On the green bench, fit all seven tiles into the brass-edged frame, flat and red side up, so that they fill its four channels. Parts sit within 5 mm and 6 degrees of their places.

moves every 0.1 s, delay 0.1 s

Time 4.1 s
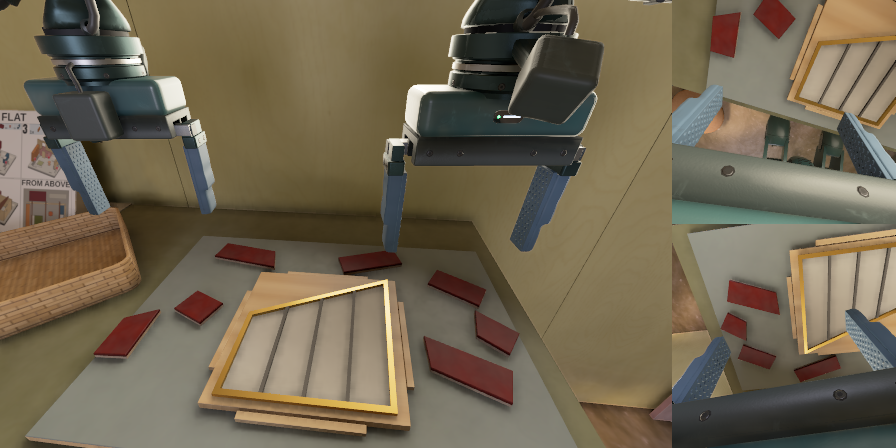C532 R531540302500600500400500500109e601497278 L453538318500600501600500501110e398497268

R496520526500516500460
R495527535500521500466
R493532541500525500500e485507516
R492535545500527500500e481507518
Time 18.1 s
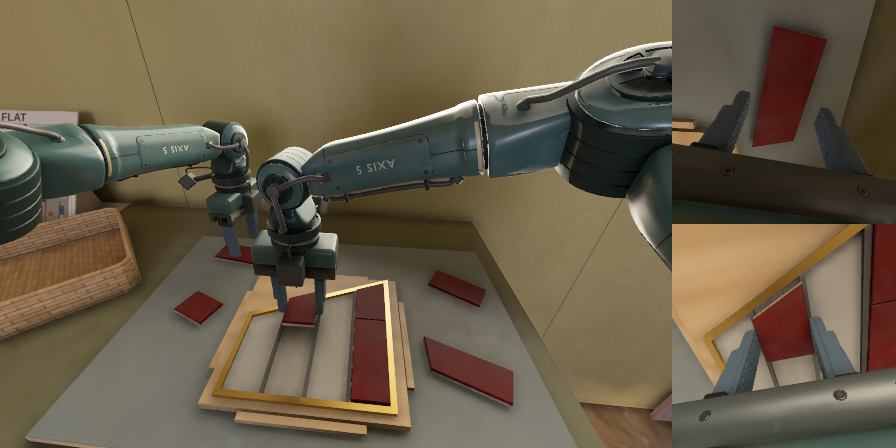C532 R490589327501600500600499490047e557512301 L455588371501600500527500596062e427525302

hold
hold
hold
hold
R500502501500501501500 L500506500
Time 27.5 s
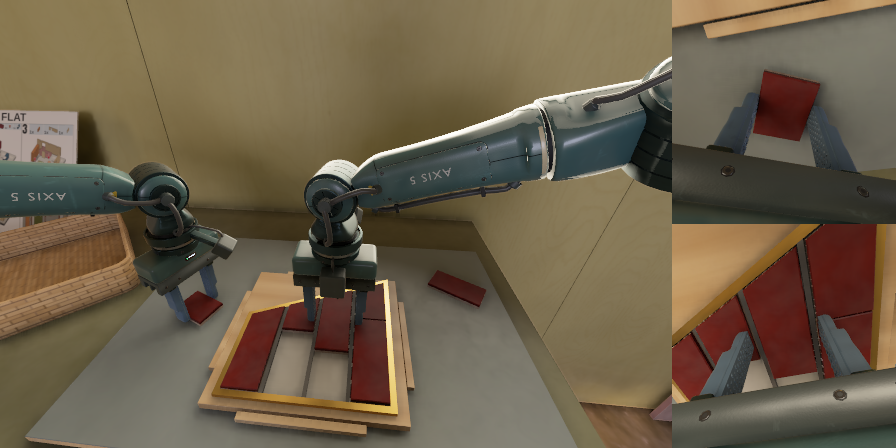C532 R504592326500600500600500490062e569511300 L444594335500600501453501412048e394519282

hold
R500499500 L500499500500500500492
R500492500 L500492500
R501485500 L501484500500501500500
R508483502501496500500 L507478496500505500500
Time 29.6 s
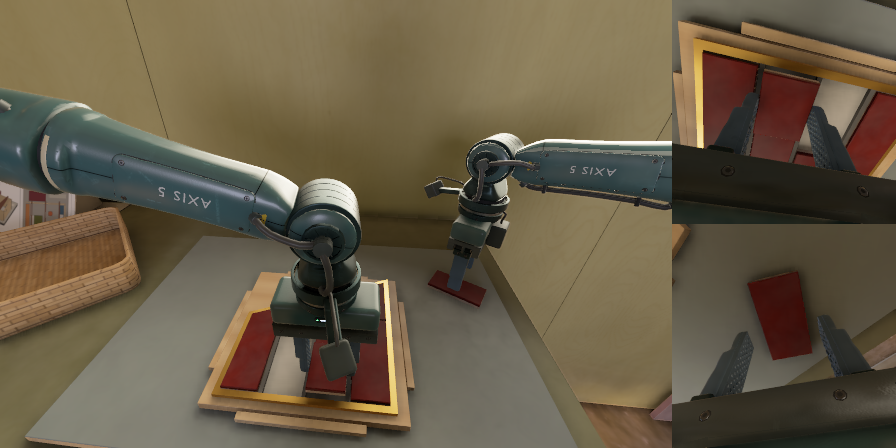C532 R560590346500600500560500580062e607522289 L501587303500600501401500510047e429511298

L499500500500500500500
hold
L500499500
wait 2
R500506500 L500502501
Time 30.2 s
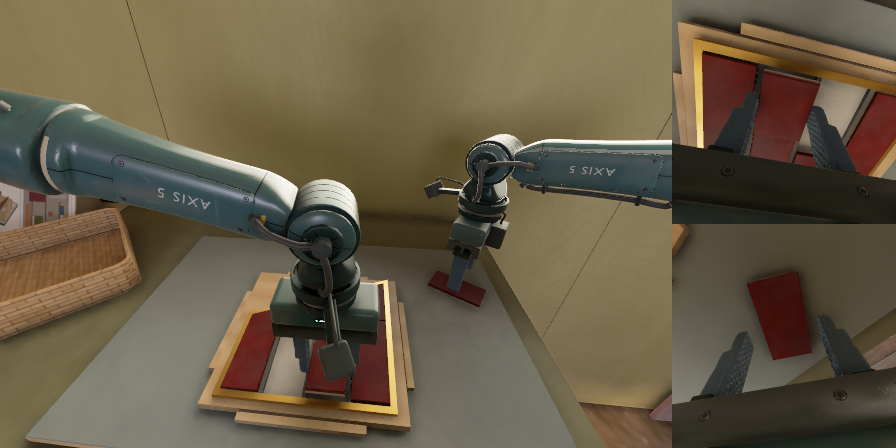C532 R560590346500600500560500580062e607522289 L501587303500600501401500510047e429511298

R500512499 L500505501
R501514499 L500507501
R501512500 L500506500
R500508500 L500504500
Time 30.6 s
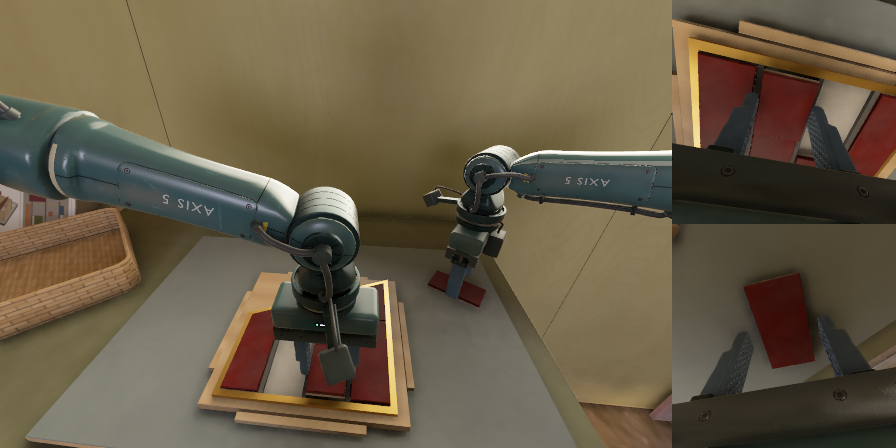C532 R560594346501600500560500580062e607524289 L501590303500600501400500510047e429512298

R500504500 L500502500
L500501500
hold
R500500500
hold
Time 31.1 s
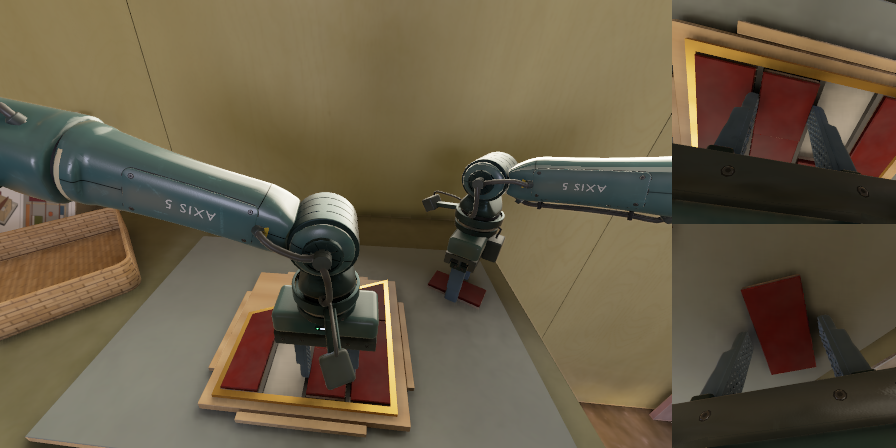C532 R560596346500600500560500580062e607525290 L501591303500600501400500510047e429513299

hold
R500500500500500500478 L500500500500500500515
hold
hold
hold
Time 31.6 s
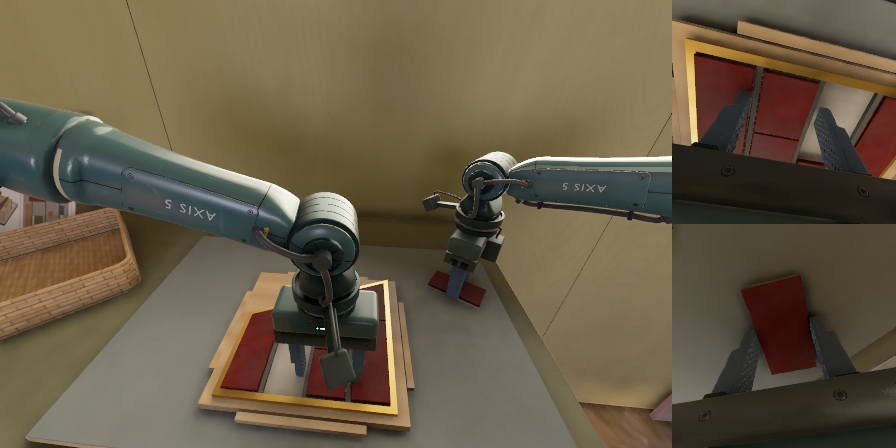C532 R560596346500600500560500580048e607525290 L501591303500600501401500510062e429513299

R500499500 L500499500
R500492500500500500492 L500492500
R499484499 L499485500
R492477496500503500500 L491482499
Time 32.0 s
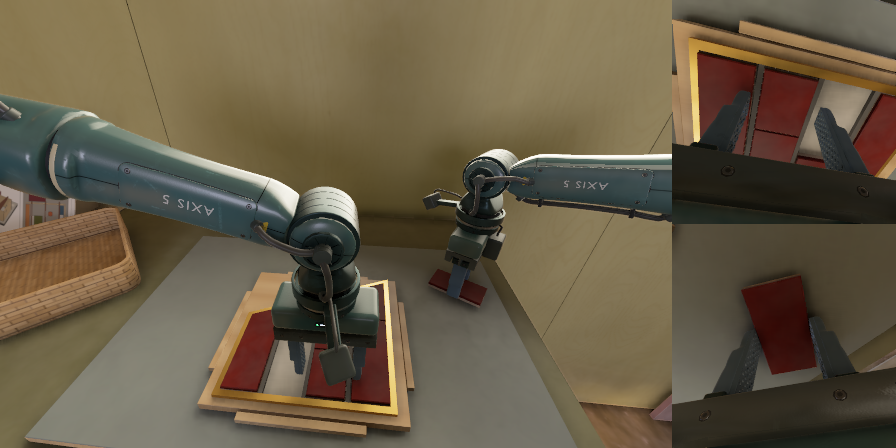C532 R560594346501600499560500580048e607524289 L501588303500600501401500510062e429512298

R483476491500507500500 L481483498
R471481485500511500500 L468488497
R460488479500515500500e484484505 L456492496
R453494476500519500500 L447495496
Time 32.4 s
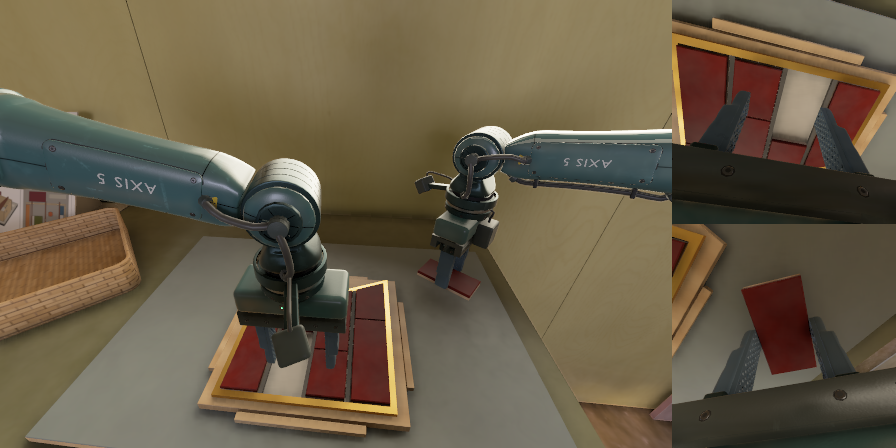C532 R551586341500600500570500571047e605520289 L490582302501600502401500510062e419510294

R448498473500521500500 L443494496e447505468
R447499472500522500500 L441494495e447509462
R447499472500522500500 L440494495e449515458
R447499472500522501500 L440494496499500501500e453520455
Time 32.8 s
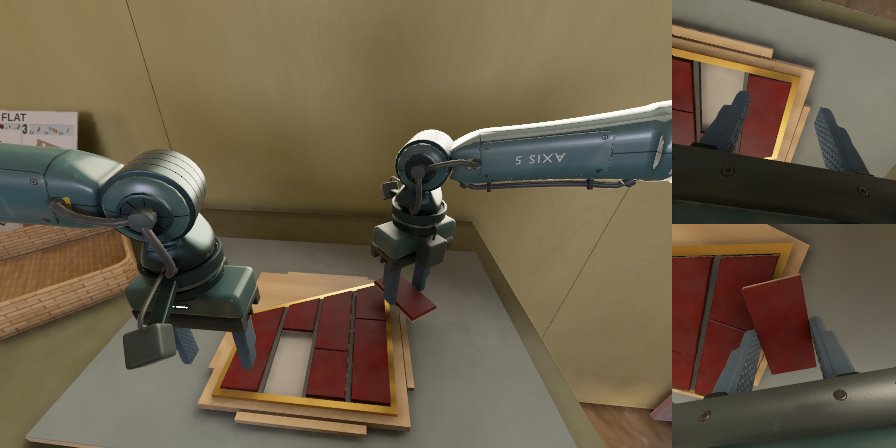C532 R528585329501600500589499545047e594513293 L465580300501600502401501510062e396513280

R447500472500522501500 L441494496e459523453
R448501472500522500500 L441494495e464527451
R449502473500522500500 L442494496e471528453
R453505475500520500500 L446495497
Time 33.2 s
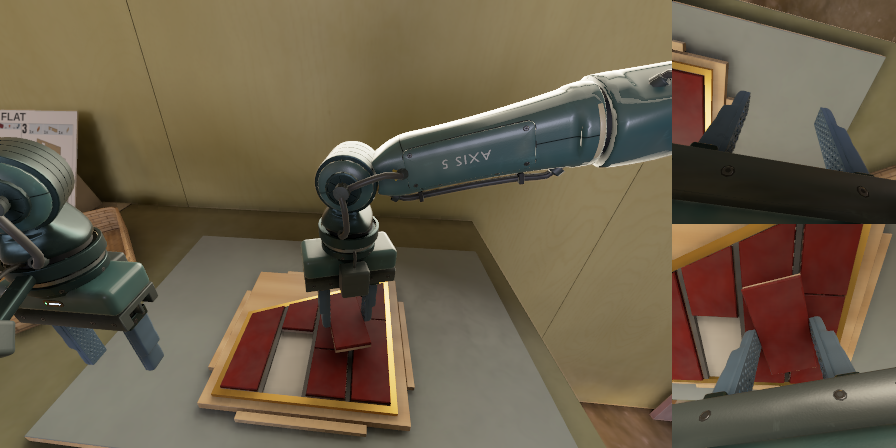C532 R505585317501600500599499514047e576507297 L439577298501600501401501510062e377523259

R460507479500517501500 L454495497
R472507485500512501500 L467496498
R483505491500507500500 L480498500
R493503496500503500500 L491499501
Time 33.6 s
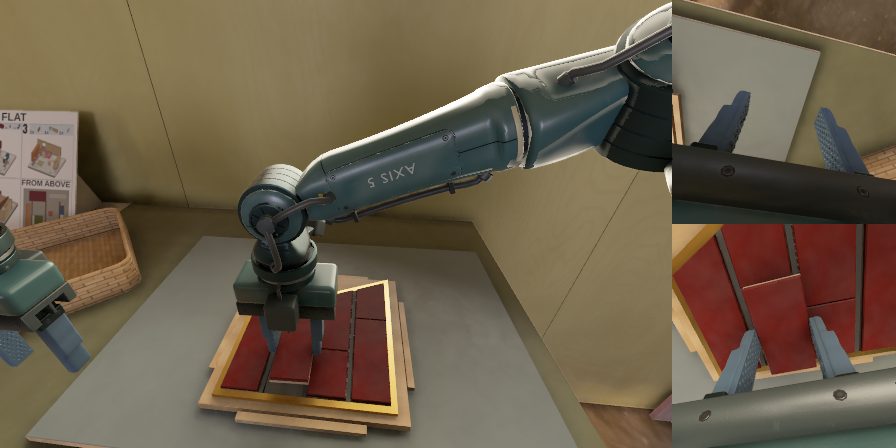C532 R489588309501600501600499491047e559506298 L421575297501600501400501510062e370534244

R498501499
hold
L500500500
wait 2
R500502500
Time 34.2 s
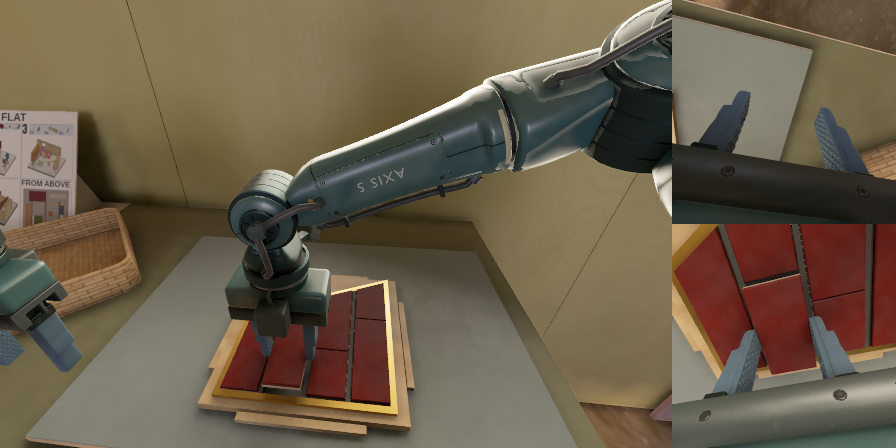C532 R488589309501600501599499490047e557506298 L420575297500600501400500510062e370535243

R500505500
R500507500
R500506500
R500504499
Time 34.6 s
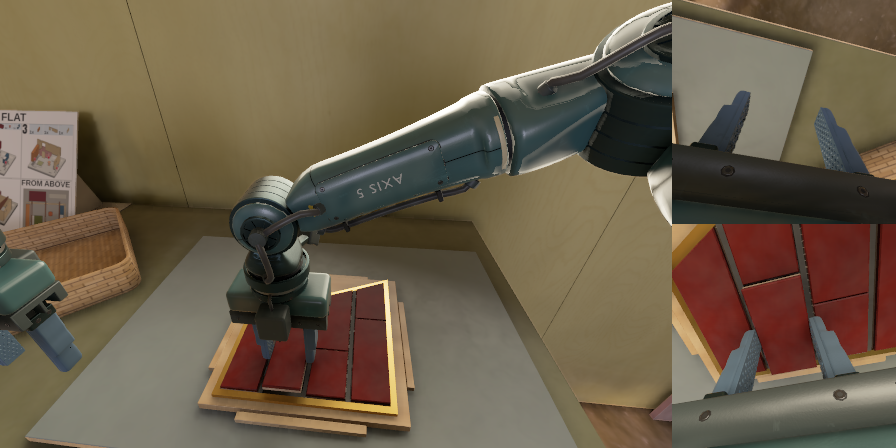C532 R488591309501600501599499490047e556507299 L420575297500600501400500510062e370535243

R500502500
hold
hold
R500500500500501500515
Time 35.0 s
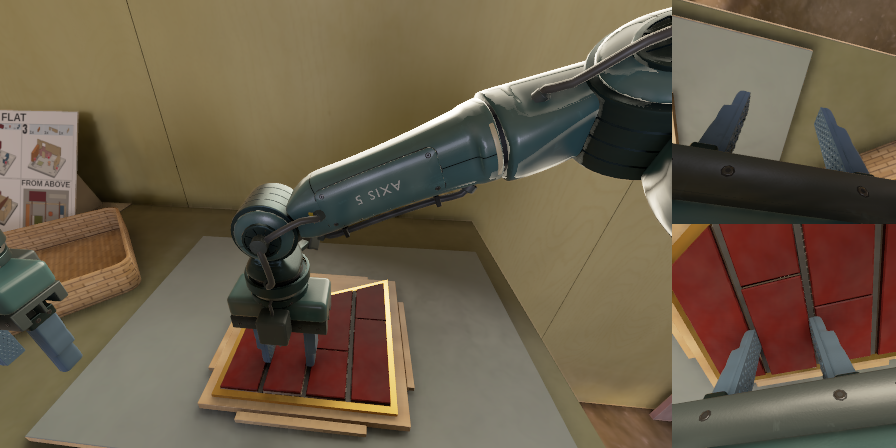C532 R488592309501600501600499490047e556508299 L420575297500600501400500510062e370535243

hold
R500500500500500500500
hold
R500499500
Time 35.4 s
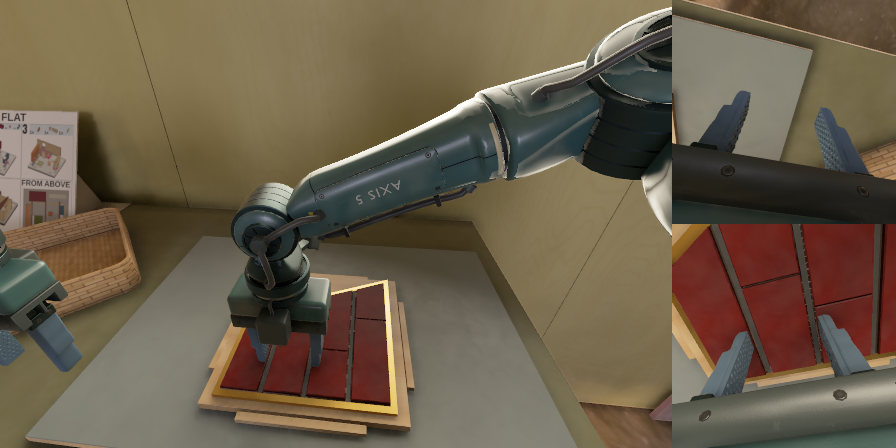C532 R488592309501600501599499489062e556507299 L420575297500600501400500510062e370535243

R500493500
R502485500
R509479500
R519476499
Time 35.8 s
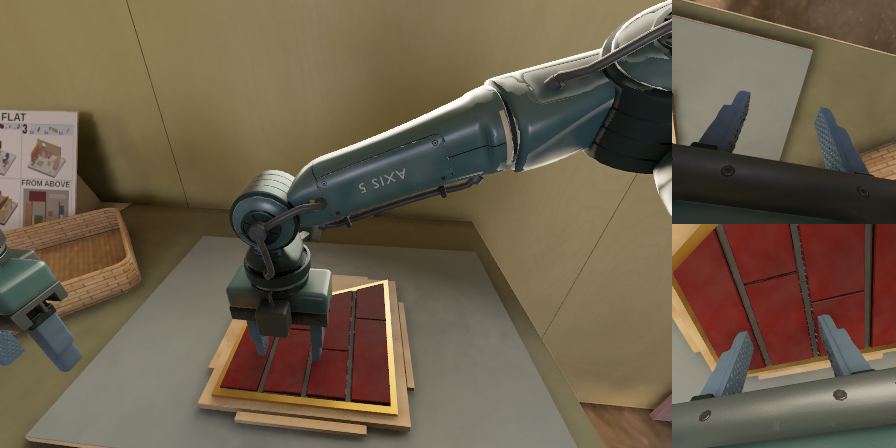C532 R490586309501600501599500489062e559505298 L420575297500600501400500510062e370535243

R533471500
R543469500
R547470500e547487482
R544474500e543491481
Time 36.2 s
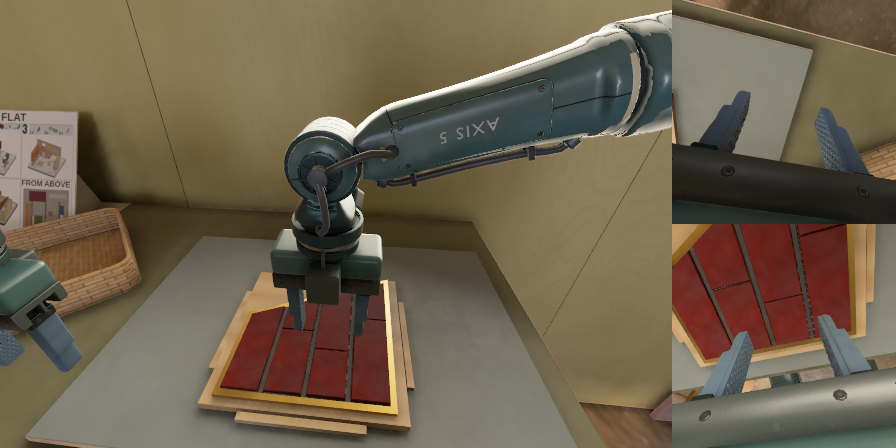C532 R504575309500600501599500489062e572500294 L420575297500600501400500510062e370535243

R532481501e531496485
R519489501e518499491
R509495500e507499496
hold
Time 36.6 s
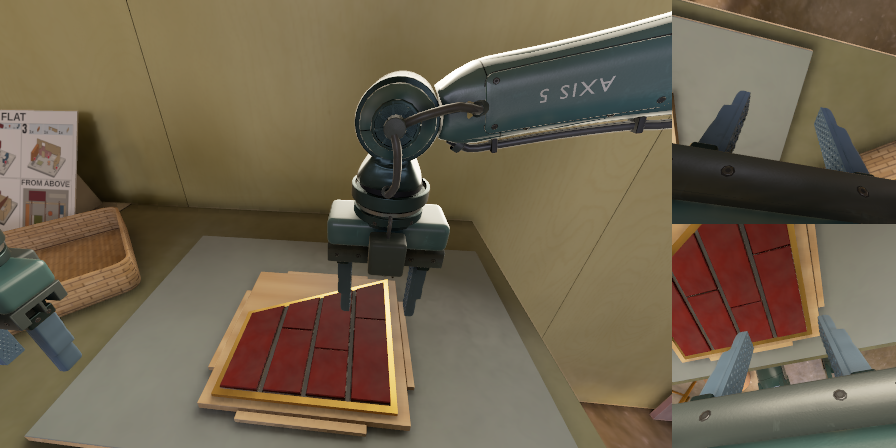C532 R516567309500600500599500489062e586498287 L420575297500600501400500510062e370535243

hold
hold
hold
hold
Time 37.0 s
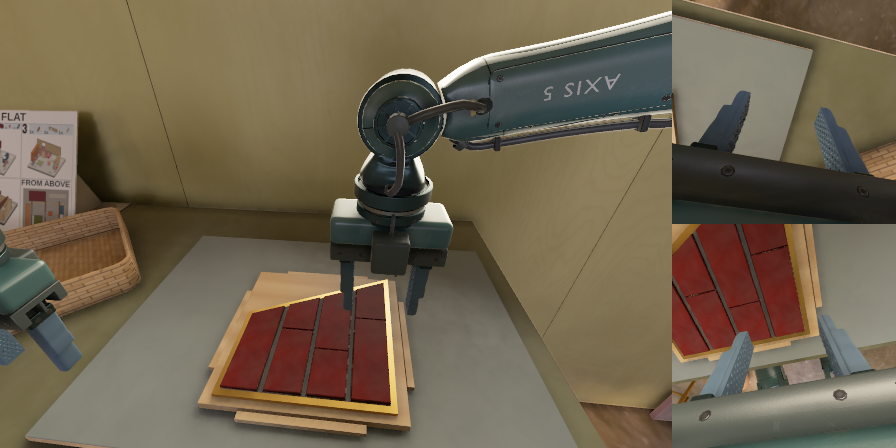C532 R517567309500600500599500489062e587498287 L420575297500600501400500510062e370535243

hold
hold
hold
hold
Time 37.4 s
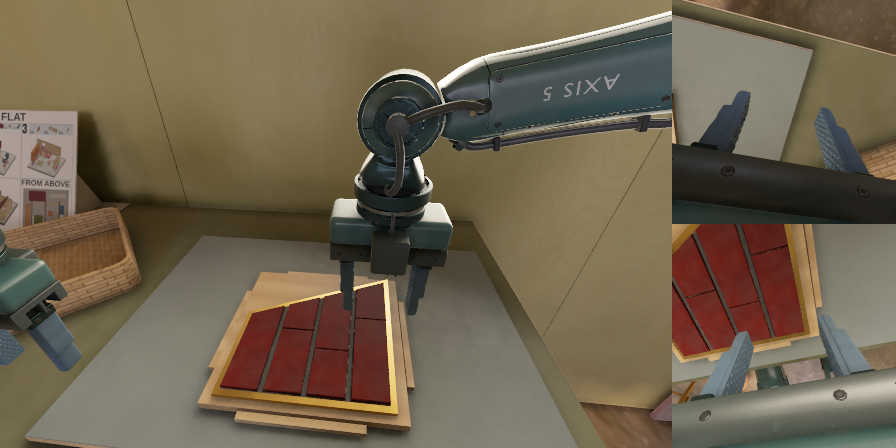C532 R517567309500600500599500489062e587498287 L420575297500600501400500510062e370535243

done
